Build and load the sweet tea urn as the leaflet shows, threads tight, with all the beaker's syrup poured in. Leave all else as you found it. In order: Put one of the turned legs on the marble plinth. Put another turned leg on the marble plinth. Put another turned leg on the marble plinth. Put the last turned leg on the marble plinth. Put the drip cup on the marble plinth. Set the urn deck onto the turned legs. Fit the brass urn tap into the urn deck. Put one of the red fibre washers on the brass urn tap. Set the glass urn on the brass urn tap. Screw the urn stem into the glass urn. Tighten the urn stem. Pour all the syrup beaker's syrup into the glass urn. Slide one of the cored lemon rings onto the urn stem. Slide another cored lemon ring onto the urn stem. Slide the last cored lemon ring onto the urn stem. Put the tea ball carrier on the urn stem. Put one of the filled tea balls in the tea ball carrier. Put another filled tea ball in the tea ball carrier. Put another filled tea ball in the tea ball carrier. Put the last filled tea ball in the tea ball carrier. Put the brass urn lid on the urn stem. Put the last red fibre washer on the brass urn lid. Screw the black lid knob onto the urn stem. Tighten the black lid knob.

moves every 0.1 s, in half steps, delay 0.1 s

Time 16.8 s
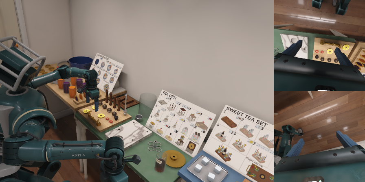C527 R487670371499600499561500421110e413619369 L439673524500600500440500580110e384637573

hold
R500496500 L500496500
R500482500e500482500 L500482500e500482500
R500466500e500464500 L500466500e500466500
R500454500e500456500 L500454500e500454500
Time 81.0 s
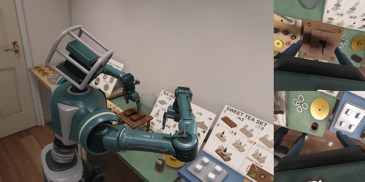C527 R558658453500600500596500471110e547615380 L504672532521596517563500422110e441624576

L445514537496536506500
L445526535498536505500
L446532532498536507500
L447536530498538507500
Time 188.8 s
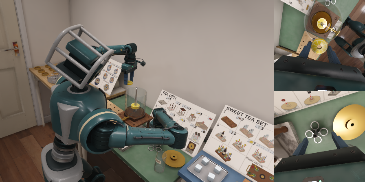C527 R546710494510599510569500427080e550637417 L496631536501600500447501415053e432600573

L525500487
hold
hold
hold
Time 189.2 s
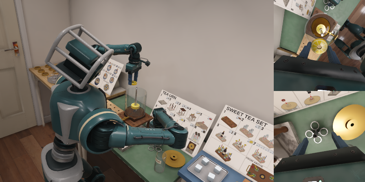C527 R546710495510599510569500427080e550637417 L501631534501600500448501415053e438597570

hold
L514502493
L527504482
L530506478
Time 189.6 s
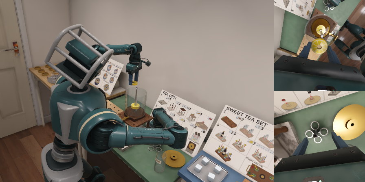C527 R546710495510599510569500427080e550637417 L503631533501600500447501415053e439597570

L525506482
L517506489
L512506491
L505512496
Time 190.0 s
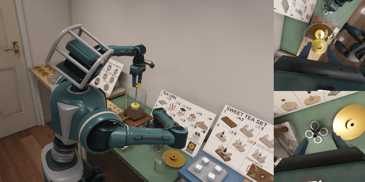C527 R546710494510599510569500427080e550637417 L508632530501600500448501415053e444596567

L502520499
L500534500
L500542500
L500546500
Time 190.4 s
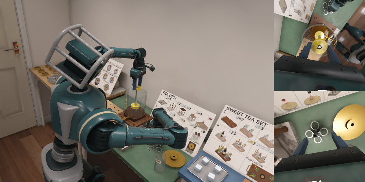C527 R546710495510599510569500427080e550637417 L508638529501600500447501415053e445598568

L500546500
L498548501
L500548500e498514505
L500548500
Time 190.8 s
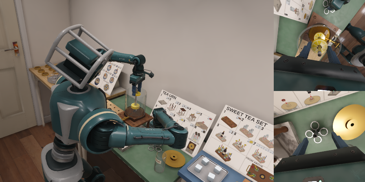C527 R546710495510599510569500427080e550637417 L508649529501600500447501415053e445603570

L500544500
L498528501
hold
L500500500
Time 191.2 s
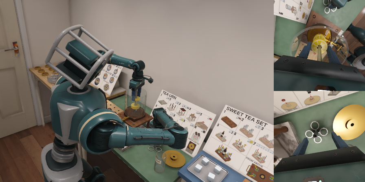C527 R546710495510599510569500427080e550637417 L508656529501600500447501415053e445605570

hold
R500500500500500500460 L502500499500500500515
hold
hold
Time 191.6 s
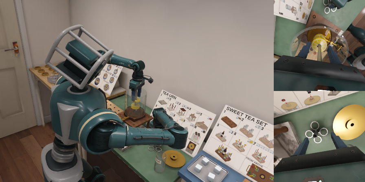C527 R546710494510599510569500427066e550637417 L508656529501600500448501415066e445606570

hold
hold
hold
R499500503 L498496501
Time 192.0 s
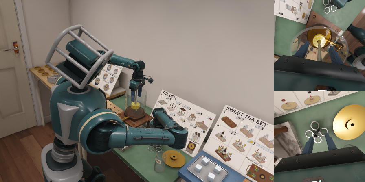C527 R546710494510599510569500427040e550637417 L508656529501600500448501415068e445606570

R490500512 L498478501
R482500521e495496527 L500456500
R485500516 L502436499
L497424503
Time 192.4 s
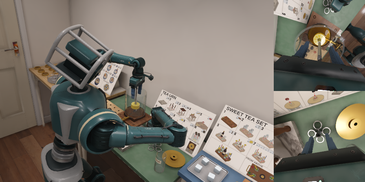C527 R544710498510599510569500427040e550637421 L508647529501600500448501415068e445602569

L478430514501502502500
L455446527500504500500
L434484541500506500500
L424518549500506500500
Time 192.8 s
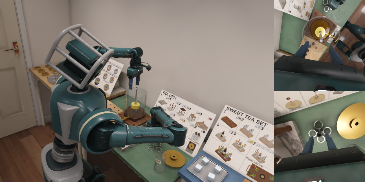C527 R544710498510599510569500427040e550637421 L502636533501600500446501416068e440599570

L424538555501506502500
L427544558501506502500
L433544562501508502500e413538519
L439544567500508500500e417540511
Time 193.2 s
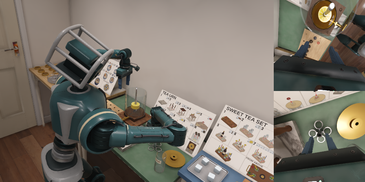C527 R543710498510599510569500427040e550637421 L484645547501600501441501419068e417608578

L447544572500508500500e421540505
L455546576499506503500
L463552575500506500500
L468562571500506500500
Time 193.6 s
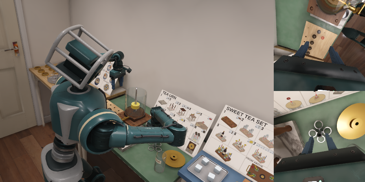C527 R544710498510599510569500427040e550637421 L474655563501600500437501422068e402617578

L475574560500508500500
L481586547501508502500
L486594533501506502500
L492596524500506500500
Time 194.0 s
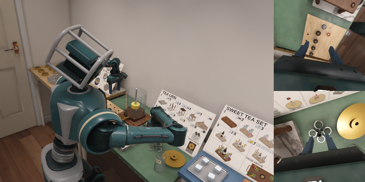C527 R544710498510599510569500427040e550637421 L470671573500600500433500426068e396623577

L493598517502508499500
L494600513502508499500
L496598508500506500500e504512499
L498594505499506498500e512510504
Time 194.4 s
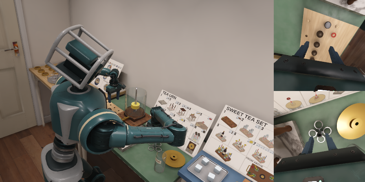C527 R544710498510599510569500427040e550637421 L469692576500600500429500429068e394627577

L499578503
L498556501500504500500
L500530500
hold
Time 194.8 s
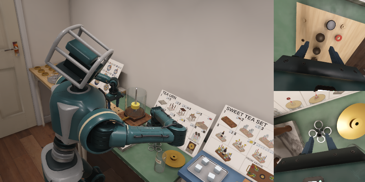C527 R544710498510599510569500427040e550637421 L468708577500600499427500432068e397630578

hold
hold
hold
R500518500497500499500
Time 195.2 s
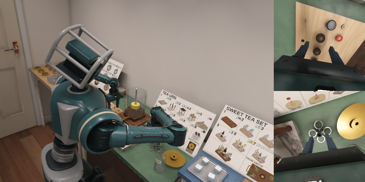C527 R543710498510599510569500427040e550637421 L468708577500600500427500432068e397630578

R502536499
R500544500
R500542500
R500536500
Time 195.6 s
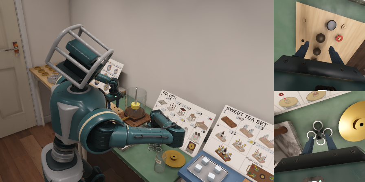C527 R544717498510599508569499427040e549640422 L468708577500600500427500432068e397630578

R500528500
R500516500
R500506500
hold
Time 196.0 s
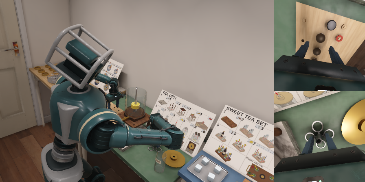C527 R544723498510599508569499428040e548644423 L468707577500600500427500432068e397630578

hold
R500500500500500500460
hold
hold
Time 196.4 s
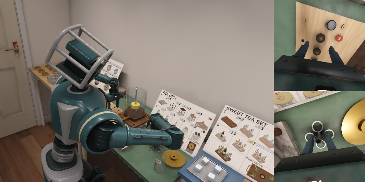C527 R544723498510599509569499428033e548644423 L468708577500600500427500432068e397630578

hold
hold
hold
R500498500
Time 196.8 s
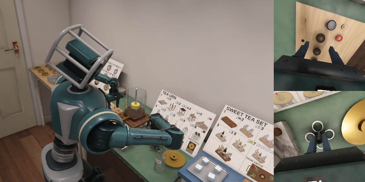C527 R544723498510599509569499428018e548644423 L468708577500600500427500432068e397630578

R500484500
R500468500
R500452500e507468495
R500438500
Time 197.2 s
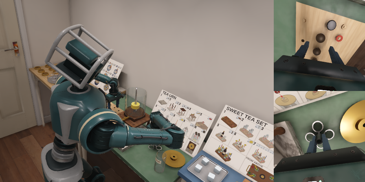C527 R544717498510599509569499428018e549640422 L468708577500600500427500432068e397630578

R499418503
R499404503
R497398503
R497398503e501446497 Le500500500
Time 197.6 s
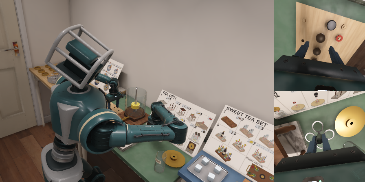C527 R544700498511599509569499427018e550633421 L468707577500600499427500432068e397630578

R497398503e499444503
R496398506e497448503
R492398507e494448506
R493398509500498500500
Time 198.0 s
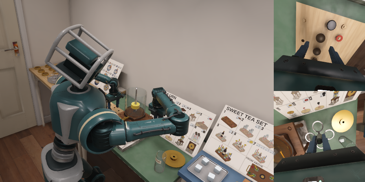C527 R543678499510599509569499427018e550622420 L469707577500600500427500432068e397630578

R491400510
R490400512500498500500
R486400516
R484400521500498500500
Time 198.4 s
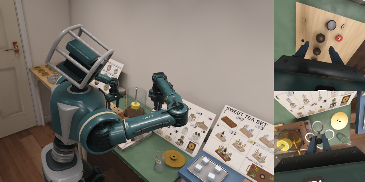C527 R540653502510599509570499428018e547609424 L468707577500600500427500432068e397630578

R479402525e474448533
R473408531500498500500e467446539
R464420541500498500500
R453434553500498500500
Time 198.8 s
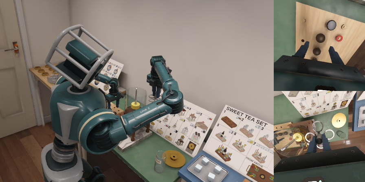C527 R535634509510599509571499429018e540599432 L468707577500600500427500432068e397630578

R443460565500498500500
R437484574500498500500
R434498577500498500500
R437500574502498499500e440492569
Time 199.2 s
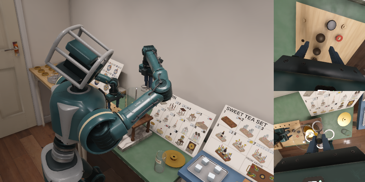C527 R523628522509599508572499430018e532596444 L468708577500600500427500432068e397630578

R449500559
R463500543502498499500
R479500525
hold
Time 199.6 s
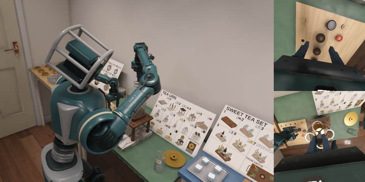C527 R513629533510599509573499431018e521595457 L468708577500600500427500432068e397630578

R500500500
hold
R499500498
R493500492
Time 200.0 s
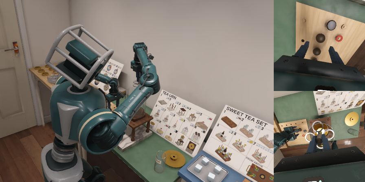C527 R513629534510599509573499431018e520595458 L468708577500600499427500432068e397630578

R486502484
R484504480
R485504482
R489504487500500500500
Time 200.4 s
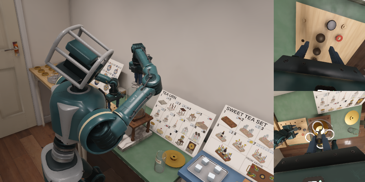C527 R510629530510599510573499431018e523595455 L468708577500600499427500432068e397630578

R493506492
R497512497
R499520498
R500526500
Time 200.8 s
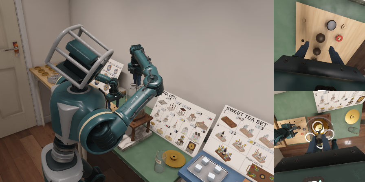C527 R509631529510599510573499431018e524595454 L468708577500600500427500432068e397630578

R500526500
R500516500
hold
hold
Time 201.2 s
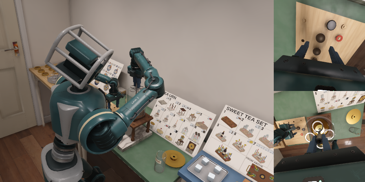C527 R509635529510599510573499431018e525597454 L468707577500600500427500432068e397630578

R500526500
R500546500e510514498
R500568500
R503560501
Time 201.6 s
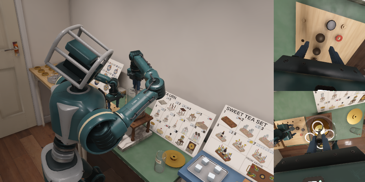C527 R509643529510599510573499431018e527600454 L469708577500600499427500432068e397630578

R502548499
R502544499
R500538500
R500528500
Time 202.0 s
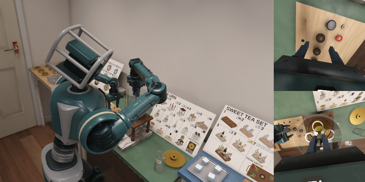C527 R509652529510599509573499432018e529604454 L468708577500600499427500432068e397630578

R500512500
hold
hold
hold
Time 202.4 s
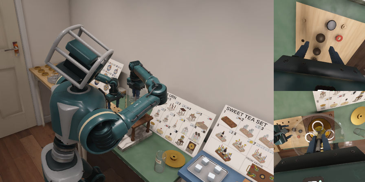C527 R509654529510599510573499431018e530606454 L468707577500600500427500432068e397630578

hold
hold
hold
hold
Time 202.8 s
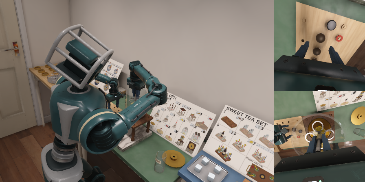C527 R509654529510599509573499431018e530606454 L468708577500600500427500432068e397630578

hold
hold
hold
hold
